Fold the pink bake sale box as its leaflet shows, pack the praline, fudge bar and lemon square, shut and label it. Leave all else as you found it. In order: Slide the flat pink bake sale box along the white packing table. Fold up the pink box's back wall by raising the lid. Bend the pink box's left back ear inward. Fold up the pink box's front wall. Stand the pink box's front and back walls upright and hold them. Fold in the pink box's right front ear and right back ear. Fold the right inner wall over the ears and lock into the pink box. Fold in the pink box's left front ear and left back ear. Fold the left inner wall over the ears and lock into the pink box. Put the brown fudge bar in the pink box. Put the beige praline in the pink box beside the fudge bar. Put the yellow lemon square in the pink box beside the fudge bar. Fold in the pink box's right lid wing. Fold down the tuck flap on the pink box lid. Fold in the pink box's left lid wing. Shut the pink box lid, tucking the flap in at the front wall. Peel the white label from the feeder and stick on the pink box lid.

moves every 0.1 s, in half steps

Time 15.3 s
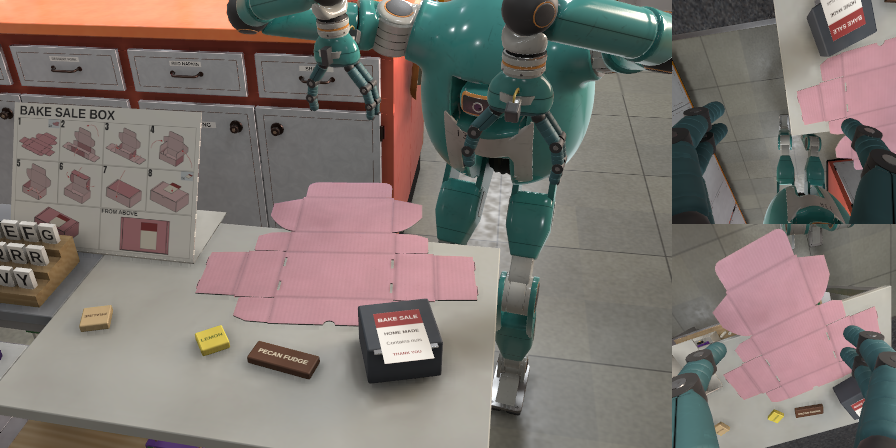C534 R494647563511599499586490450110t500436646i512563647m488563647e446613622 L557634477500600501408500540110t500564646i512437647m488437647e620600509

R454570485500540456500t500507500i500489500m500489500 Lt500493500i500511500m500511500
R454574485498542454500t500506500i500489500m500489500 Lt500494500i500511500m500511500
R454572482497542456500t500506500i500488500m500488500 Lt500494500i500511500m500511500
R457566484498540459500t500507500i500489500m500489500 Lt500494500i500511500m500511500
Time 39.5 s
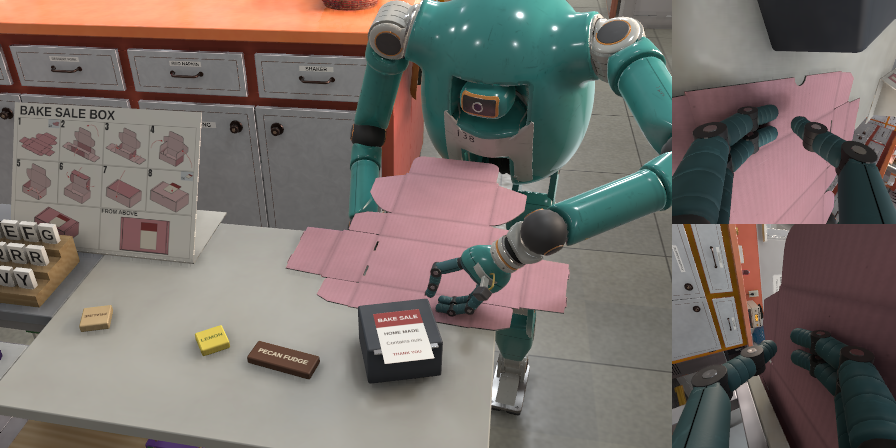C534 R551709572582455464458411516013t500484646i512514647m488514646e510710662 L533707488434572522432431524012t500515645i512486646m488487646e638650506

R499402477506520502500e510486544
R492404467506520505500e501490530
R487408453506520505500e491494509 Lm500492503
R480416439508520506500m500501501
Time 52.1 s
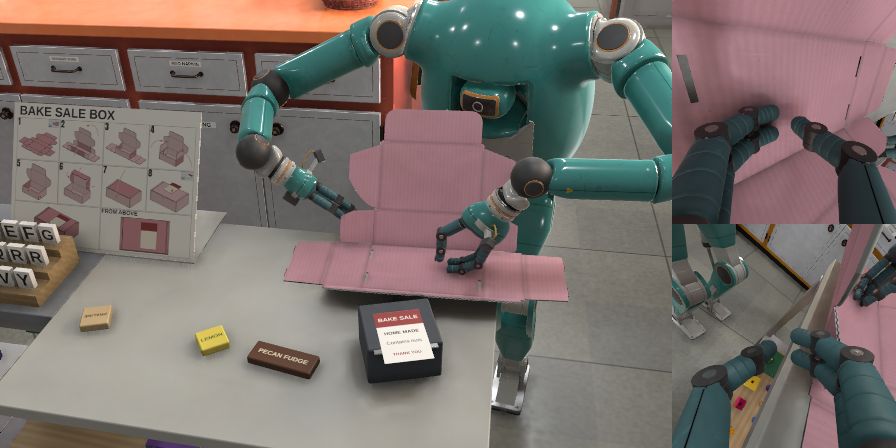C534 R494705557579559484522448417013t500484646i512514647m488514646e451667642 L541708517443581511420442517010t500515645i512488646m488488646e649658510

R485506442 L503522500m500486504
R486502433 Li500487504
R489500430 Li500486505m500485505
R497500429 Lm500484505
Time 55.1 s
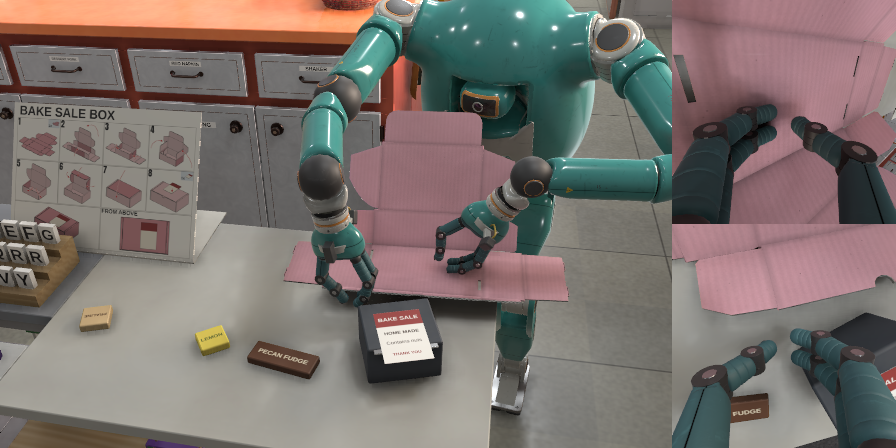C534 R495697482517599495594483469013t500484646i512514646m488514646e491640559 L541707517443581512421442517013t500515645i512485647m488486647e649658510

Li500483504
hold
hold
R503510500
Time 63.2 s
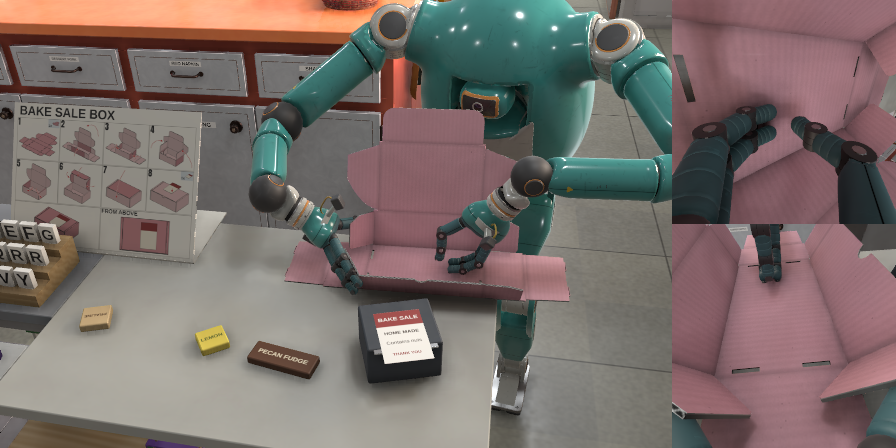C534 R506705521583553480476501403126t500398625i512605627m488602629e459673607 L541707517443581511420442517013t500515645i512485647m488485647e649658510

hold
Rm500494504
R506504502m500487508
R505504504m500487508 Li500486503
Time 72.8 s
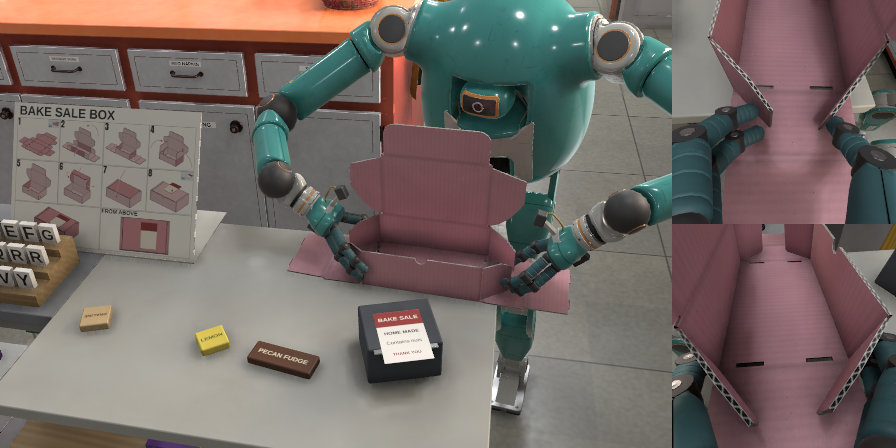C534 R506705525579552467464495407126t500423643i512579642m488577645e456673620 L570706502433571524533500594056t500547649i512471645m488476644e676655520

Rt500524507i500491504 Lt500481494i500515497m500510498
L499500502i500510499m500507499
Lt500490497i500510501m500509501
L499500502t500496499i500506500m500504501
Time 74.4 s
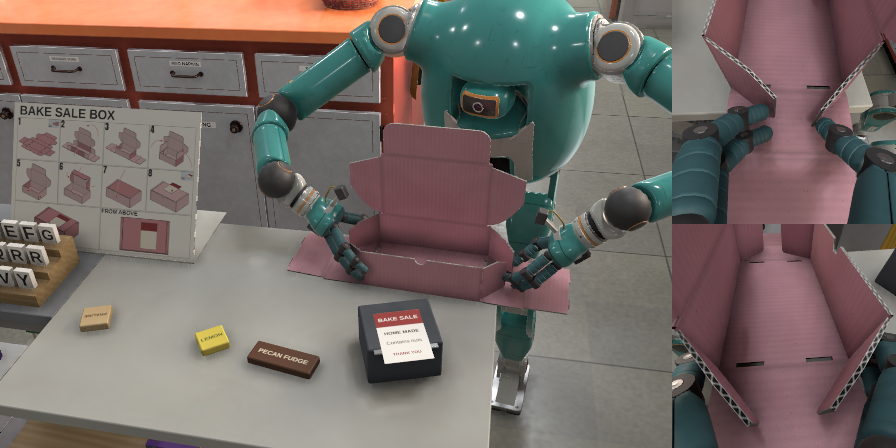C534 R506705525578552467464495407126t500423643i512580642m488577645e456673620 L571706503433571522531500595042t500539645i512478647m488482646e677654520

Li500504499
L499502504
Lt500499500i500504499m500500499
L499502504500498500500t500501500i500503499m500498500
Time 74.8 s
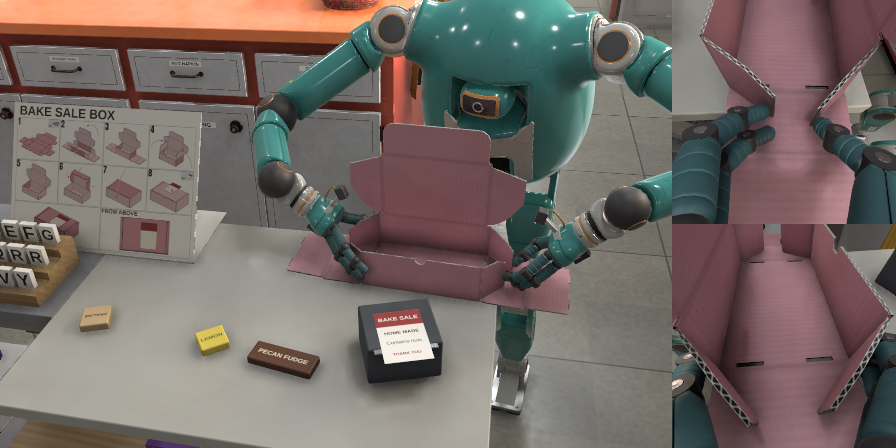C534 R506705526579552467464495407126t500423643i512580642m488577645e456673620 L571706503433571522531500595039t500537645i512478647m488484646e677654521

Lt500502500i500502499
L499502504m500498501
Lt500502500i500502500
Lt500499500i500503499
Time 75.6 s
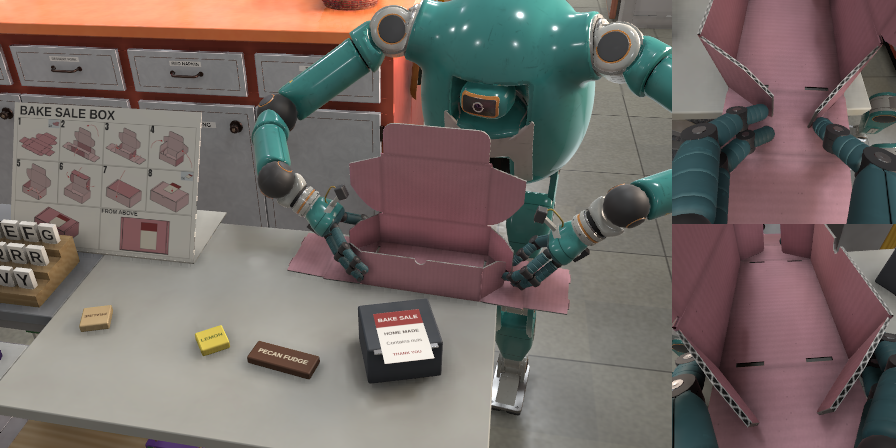C534 R506705526579553467464495407126t500423643i512580642m488577645e456673620 L570706504432571520528500596039t500537645i512478646m488484645e678653521

L483502510500490500500t500501500i500504499m500499500
L480502510502488501500t500502500i500502500m500498501
L477502511502488501500t500501500i500503500m500501501
L473500510500488500500i500502501m500501501
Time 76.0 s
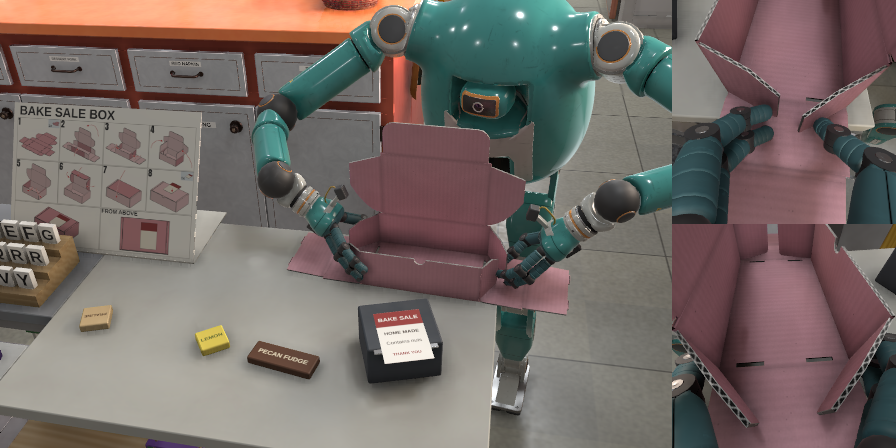C534 R506705526578553467464495407126t500423643i512580642m488577644e456673620 L567706506431571514520500598038t500537645i512482645m488483646e677654521

L470500511500490500500e485500489
L470500511500492500500i500490501m500489500
L471500509
L474502509502498501500
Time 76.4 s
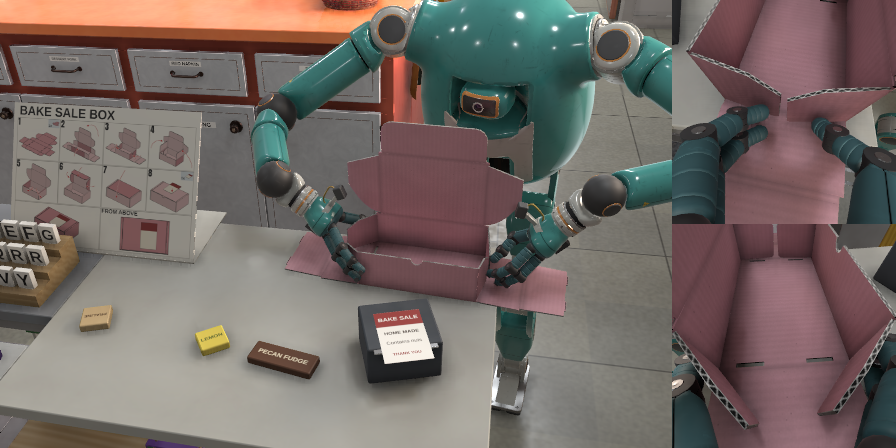C534 R505705526578553466463495407126t500423643i512581641m488578644e455673620 L562706507431571511516500599042t500535645i512477646m488475646e675654519

L481502506t500501501
Lt500498500i500499500m500501499
Lt500494500i500503500m500505499
Lt500491499i500506499m500508499
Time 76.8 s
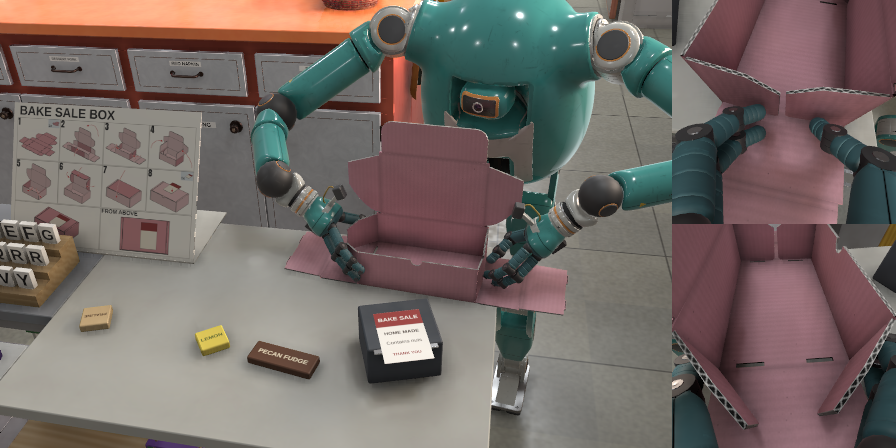C534 R505705526578553466463495407126t500423643i512581641m488578644e455673621 L562706508431571511515500599040t500532645i512475646m488476646e674654519

L494498501i500506499m500506499
L507498497499502502500t500496500i500503500m500501500
L523498492500508503500t500502501i500497501m500493501
L547494482502512504500t500505501i500493501m500490501
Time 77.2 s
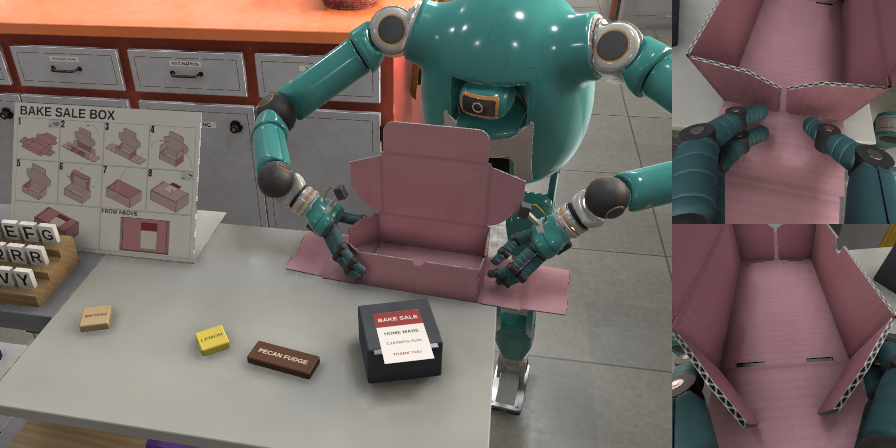C534 R506705526578553466463495407126t500423643i512581641m488578644e455673620 L565706506430570513519500598035t500528645i512476646m488476646e676654519

L564488477503514507500i500493501
L569482476503516512500m500495501
L562480478506514516500
L547482482504510515500
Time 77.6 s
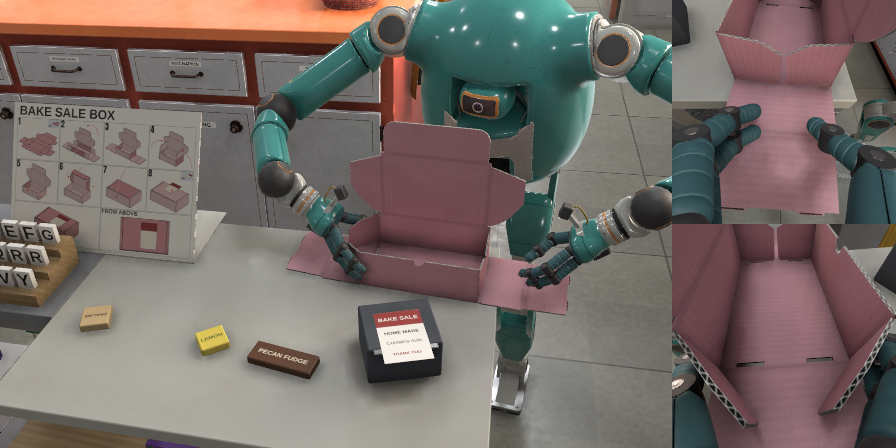C534 R506705526578553466463495407126t500423643i512581641m488578644e455673620 L577702502426564521528500596044t500531645i512470647m488470647e685651525

L527488490502506511500i500499500
L512494494
hold
L500502500
hold
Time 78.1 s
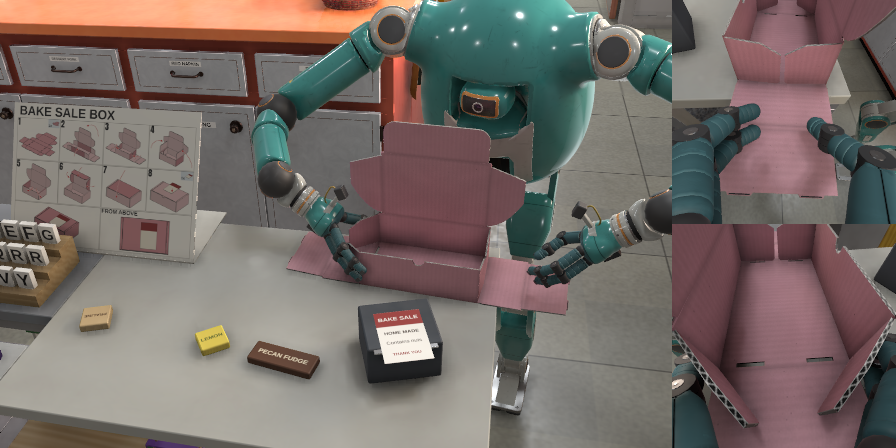C534 R506705526578553466463495407126t500423643i512581641m488578644e455673620 L581700501424560524530500595044t500531645i512470647m488469647e687651527

L498498499501502498500
L489486495504506498500
L477468491510512497500
L462446485515522496500
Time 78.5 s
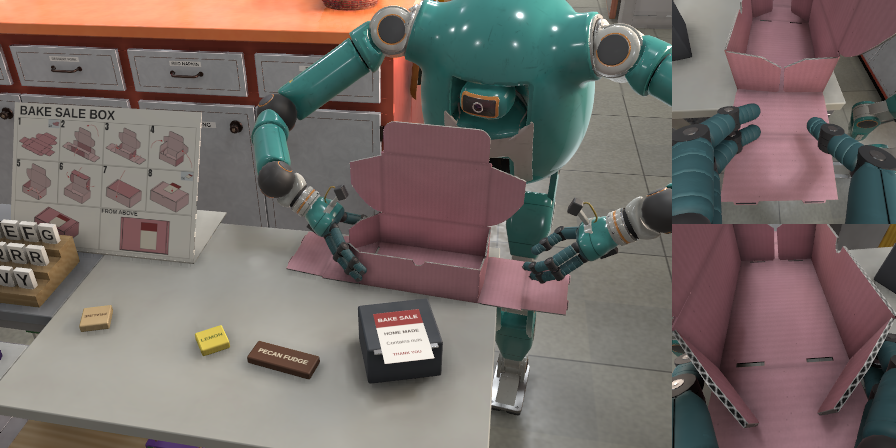C534 R506705526578553466463495407126t500423643i512581641m488578644e455673620 L578696500427560532536495593044t500531645i512470647m488469647e683652524

L450432481517528493500
L437430489519528491500e401492439
L426434503519526491500
L420452522514522491500
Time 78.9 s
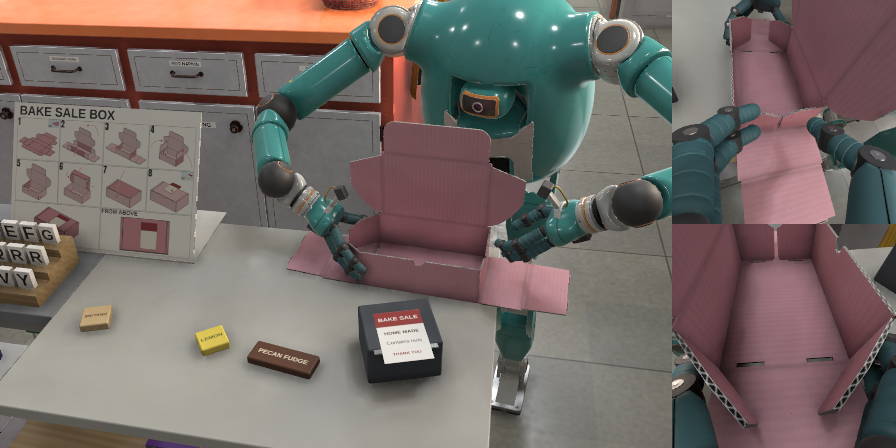C534 R506705526578553466463495407126t500423643i512581641m488578644e456673620 L564681500439558554554480582044t500531645i512470647m488469647e663651512

L413464539513518489500
L407470547511516488500
L411474549509514487500
L422480550508512489500
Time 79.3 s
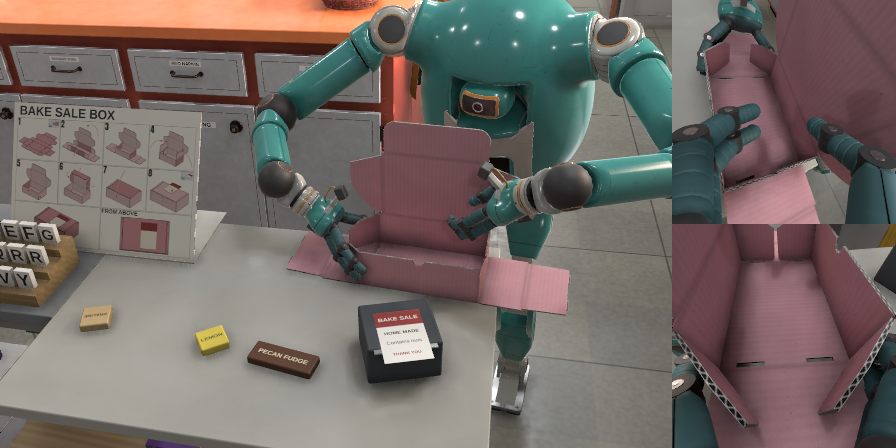C534 R506705526578553466463495407126t500423643i512581641m488578644e456673620 L545675510451558565561469573044t500531645i512470647m488469647e642650506

L439482550507510493500e436490493
L467490550505508496500e470494498
L491494550
L508500550
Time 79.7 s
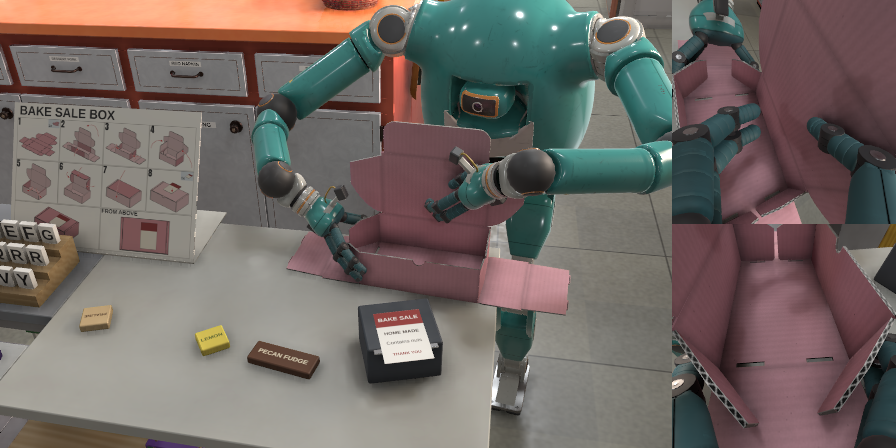C534 R506705526578553466463495407126t500423643i512581641m488578644e456673620 L539673521456557569563465569044t500531645i512470647m488469647e634649505

R500510503502500501500 L517500549
L518502547501500498500t500501501
L516500539
L509500519t500505501
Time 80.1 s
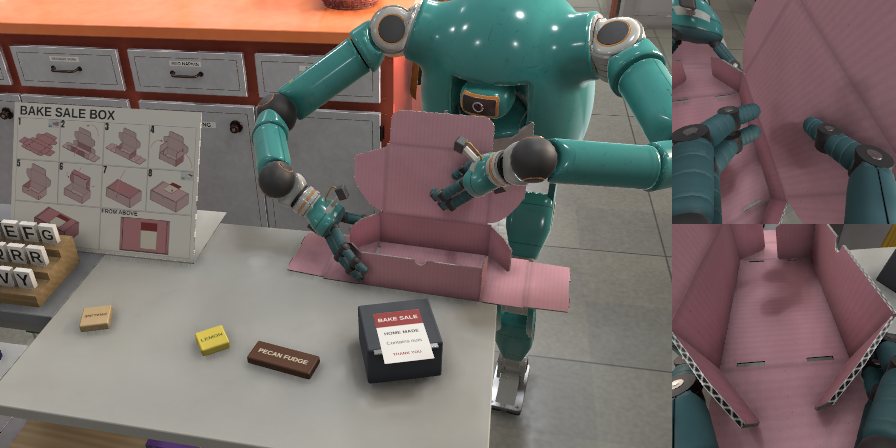C534 R506705526578553467464495407126t500422643i512581641m488578644e456673620 L542673530456557569563465570040t500527645i512470647m488469647e640651506

L500500493t500506501
L494498464t500507502
L495498442499500502500t500507502
L507500436492500504500t500506501
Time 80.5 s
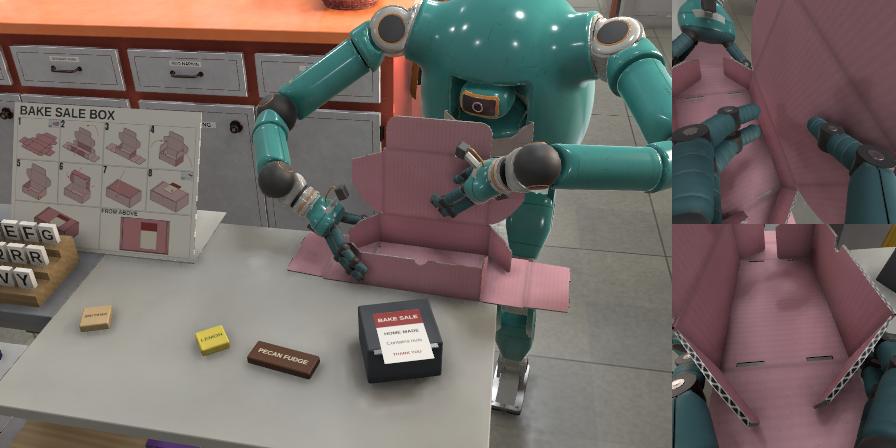C534 R506705526578553467464495407126t500423643i512581641m488577644e456673620 L542672522455558568563466570046t500533646i512470647m488469647e638650506

L526504437483498507500
R499510502 L552508441471496513500t500500499e565480502
L577514444461496516500t500497499
L588516450457496518500
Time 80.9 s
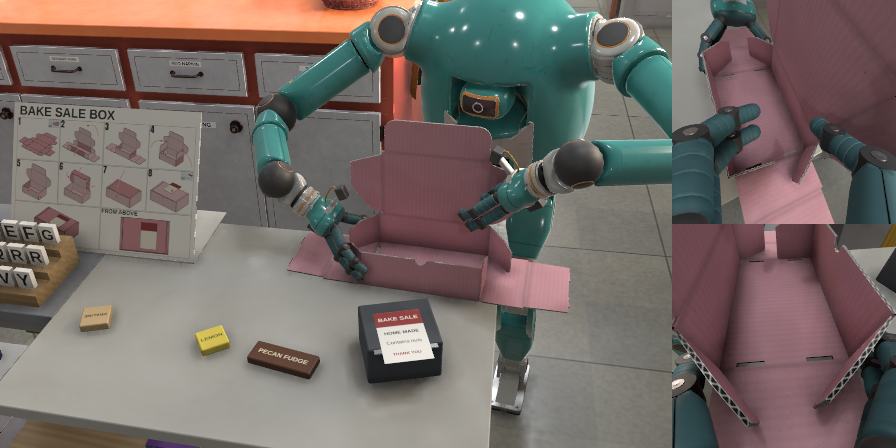C534 R506705526578553467464495407126t500423643i512581641m488577644e455673620 L555675509448567552563490577047t500533646i512470647m488469647e650647507

L592516451454496519500
L590518454454496519500
L585520457454502519500
L571520467457514516500
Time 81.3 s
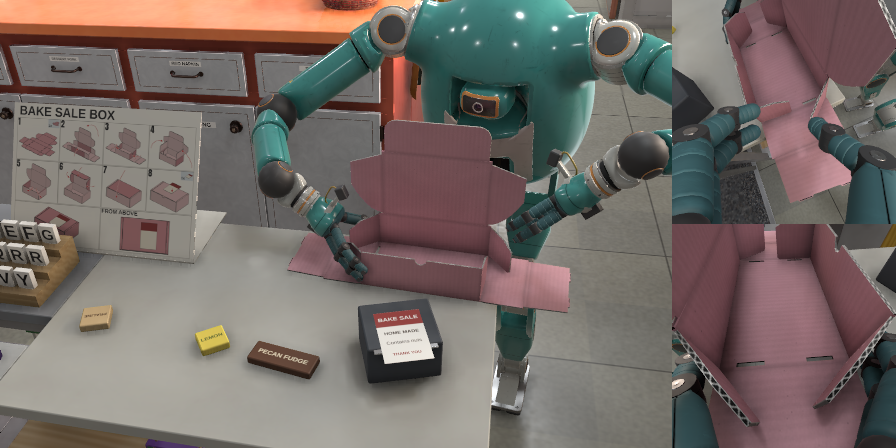C534 R506705526578553467464495407126t500423643i512581641m488577644e455673620 L574679499437573528562525574046t500532645i512470647m488469647e674644516

L555520475459526512500e548484529
L541520485463538508500
L534520490462546505500
L532522493462548502500
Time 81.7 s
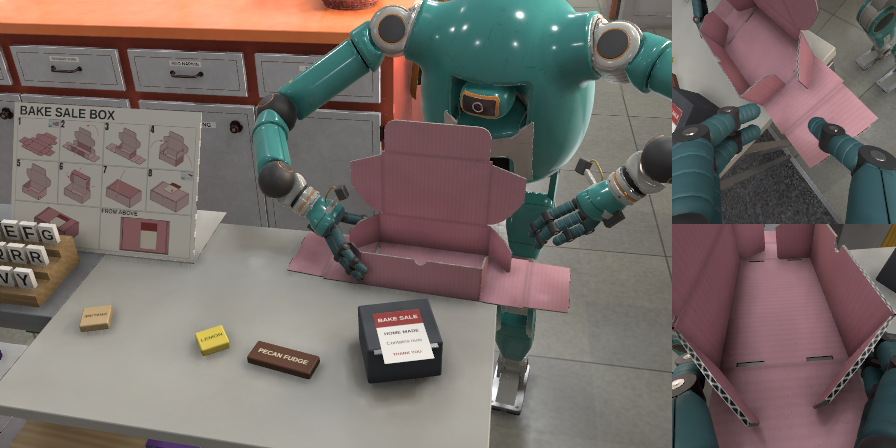C534 R506705526578553467464495407126t500423643i512581642m488577644e456673620 L583683496441577524578547543046t500532645i512470647m488469647e681642520

L531520495460548504500
L528520495460550504500
L529520494462550502500
L529518494463546503500
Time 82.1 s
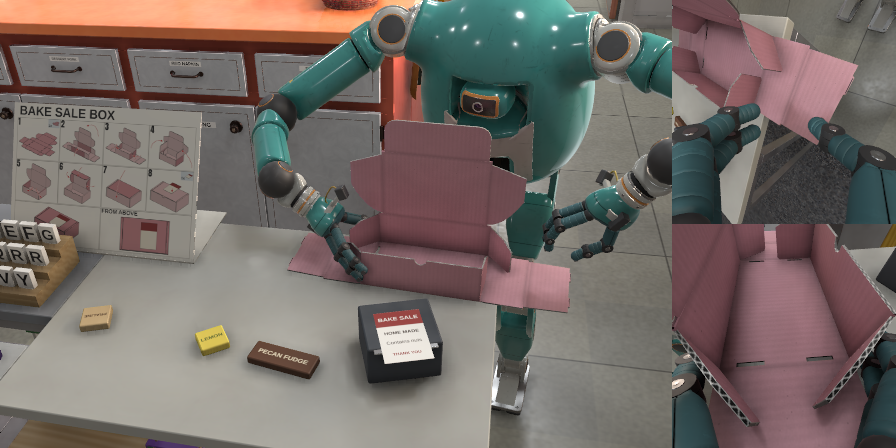C534 R506705526578553467464495407126t500423643i512581642m488577644e456673620 L589687495447582521584554498046t500532645i512470647m488469647e683643522

L525518496466542503500
L518514498474530501500
L511508498484518501500
L506504499493510500500
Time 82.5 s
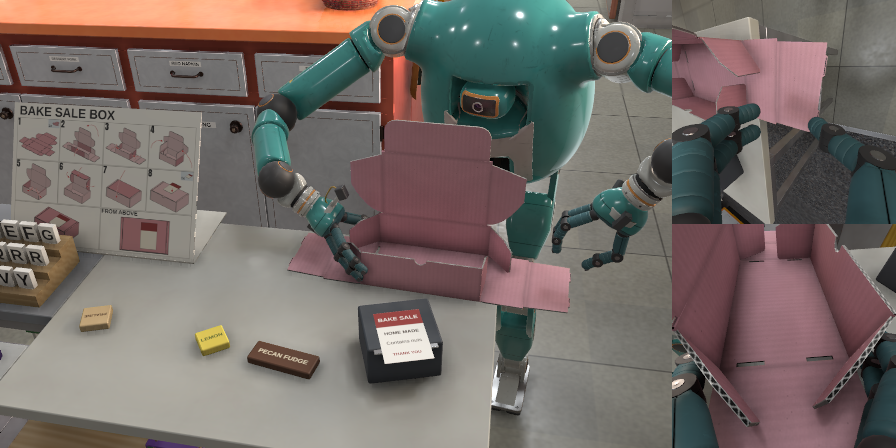C534 R506705526578553467464495407126t500423643i512581641m488577644e456673620 L593690494450585517580553473046t500532645i512470647m488469647e685642524

L501502498
hold
hold
L497504500507492500500
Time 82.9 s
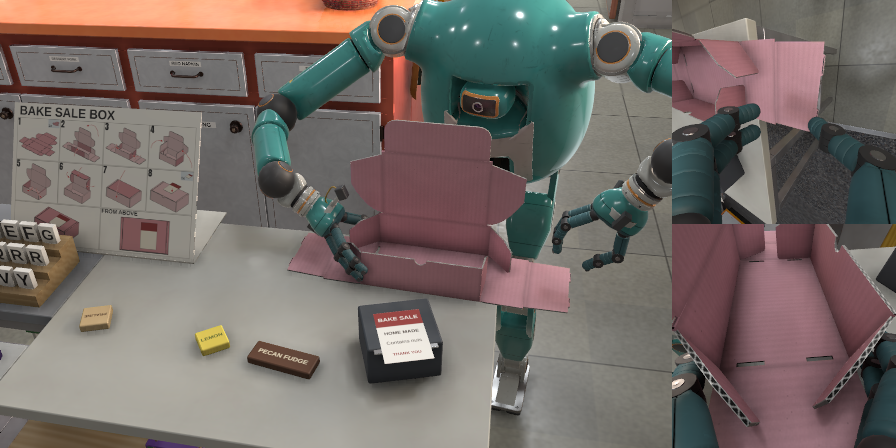C534 R506705526578553467464495407126t500423643i512581641m488577644e456673620 L593690494450585518580553473046t500532645i512470647m488469647e685642524

L495506504513482499500
L493512507523470499500e502498501
L490516507530460499500
L489518509536452498500
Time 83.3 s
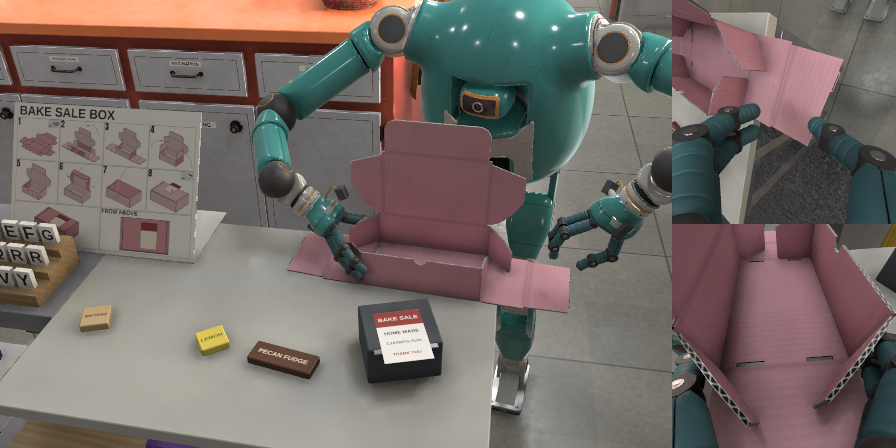C534 R506705526578553467464495407126t500423643i512581641m488577644e456673620 L591692496446582520584555503046t500532645i512470647m488469647e686642524

L487520511538450498500
L487520511538450498500
L487520511538450498500
L482520512538450498500
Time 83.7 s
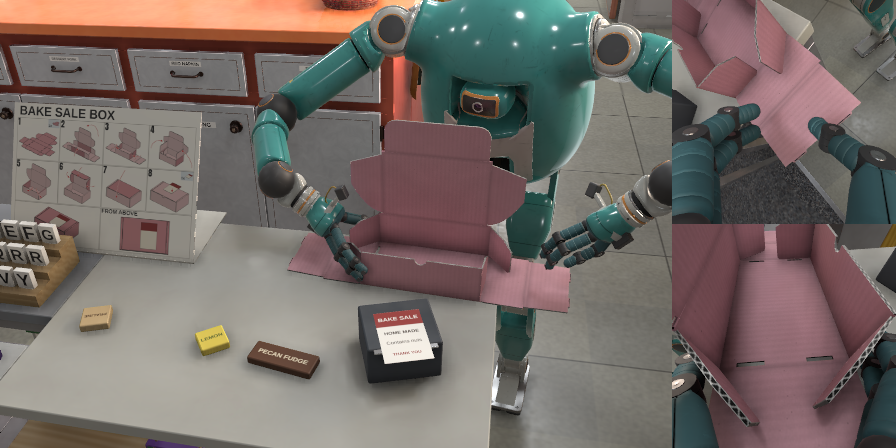C534 R506705526578553467464495407126t500423643i512581641m488577644e456673620 L588696498439577521575546548046t500532645i512470647m488469647e687644525

L476522512540450496500
L469524515541452495500
L464526516542452493500
L458524514540454492500
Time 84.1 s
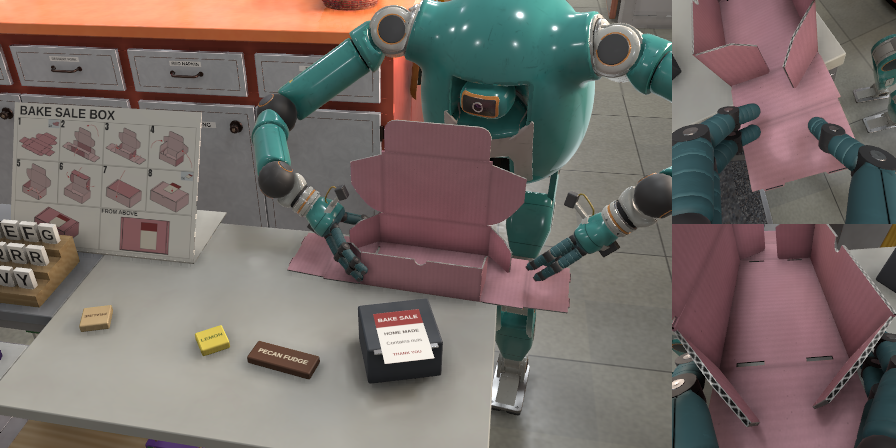C534 R506705526578553467464495407126t500423643i512581641m488577644e456673620 L581702502435573521552523582046t500532645i512470647m488469647e685648525

L457524516540456492500e476514485
L458522514535460493500
L458516514526466494500
L456510513514474498500
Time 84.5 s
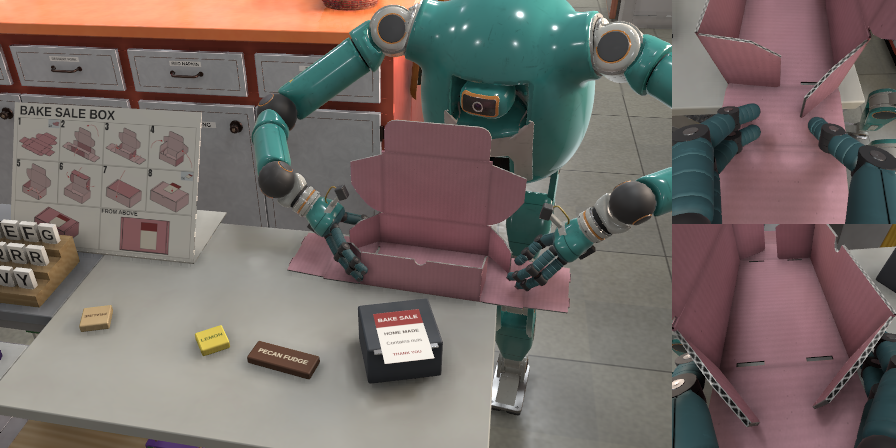C534 R506705526578553467464495407126t500423643i512581641m488577644e456673620 L572706505432571519528501596046t500532645i512470647m488469647e680651522

L456506513506482499500
L457504511503486500500
L461502509500486500500
L467500508499490502500
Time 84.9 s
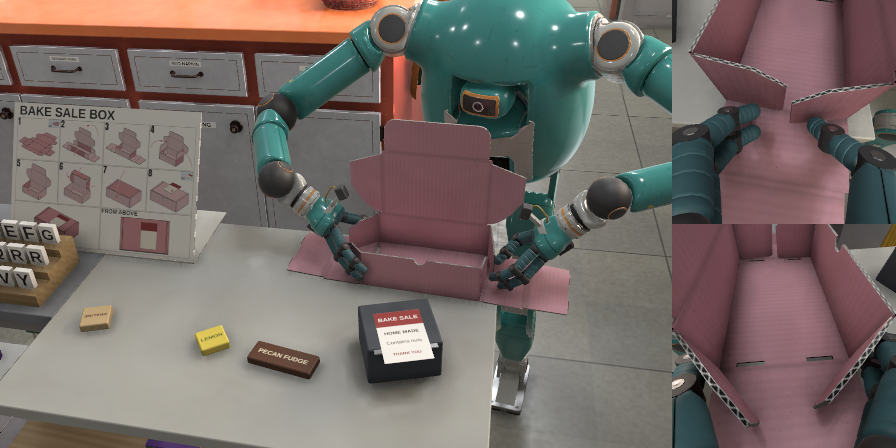C534 R506705526578553467464495407126t500423643i512581641m488577644e456673620 L564706507431571513518500598044t500531645i512470647m488469647e676654520

L474500506500492500500
L490500500500496500500t500501501
L507498497500502503500
L534496487502510504500
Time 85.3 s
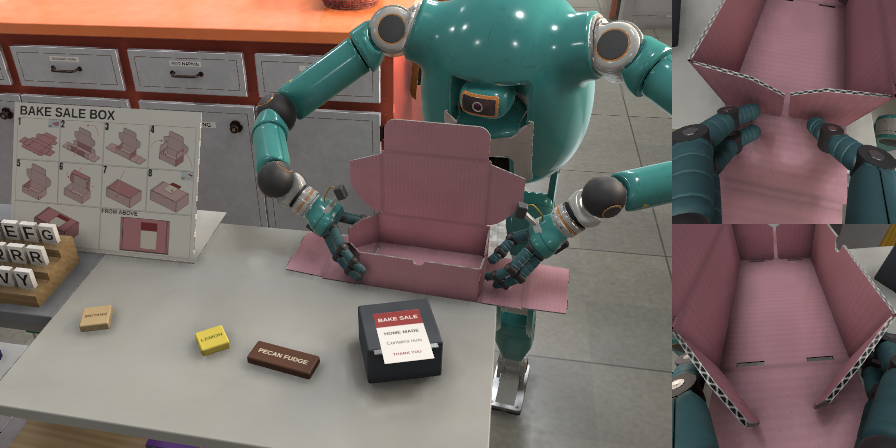C534 R506705526578553467464495407126t500423643i512581641m488577644e456673620 L563706507430570513517499599045t500531646i512469647m488469647e675654519

Ri500489505 L558492478501514506500
L571484473503516512500
L572478475506516516500
L554480480504512515500
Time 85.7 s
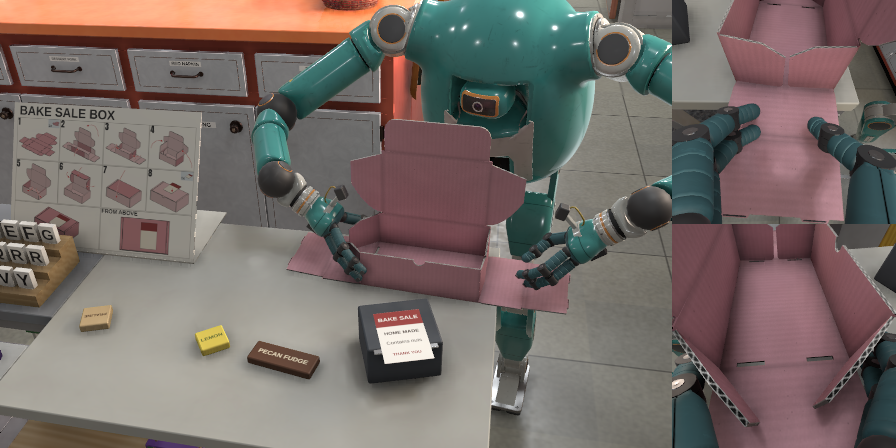C534 R506705526578553466463495407126t500423643i512581642m488577644e456673620 L576703502427564521527499596045t500532646i512469647m488469647e684652525

L534486487502508511500
L516492494
L507498497500500503500
L500500500
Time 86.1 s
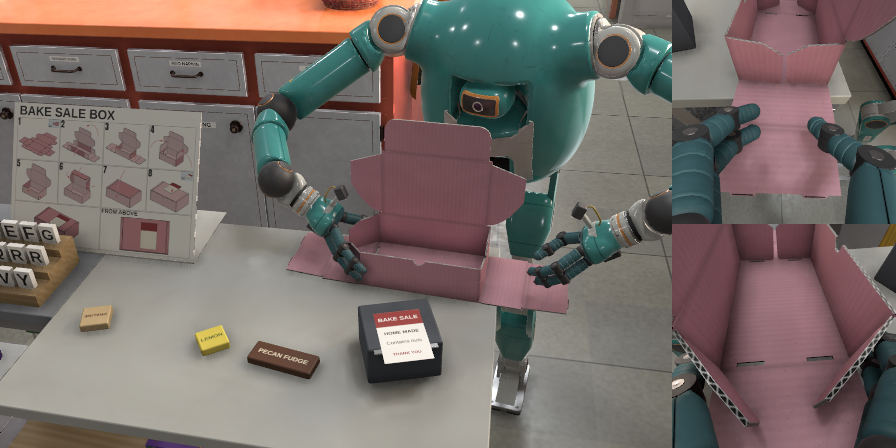C534 R506705526578553466463495407126t500423643i512581642m488577644e456673620 L581700501424560524530500595045t500532646i512469647m488469647e687652527

hold
hold
hold
L504500495494506498500
L507496490486514495500
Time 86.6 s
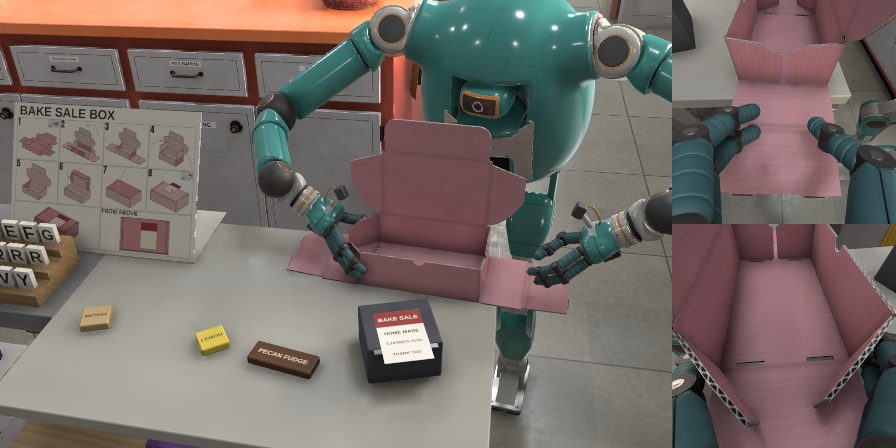C534 R506705526578553466463495407126t500423643i512581642m488577644e456673620 L581700501424560524530500595045t500532646i512469647m488469647e687652527

L511492485475522494500
L516490482466530493500e494478488
L520488480460534494500e494476488
L521488481459538495500e495478489
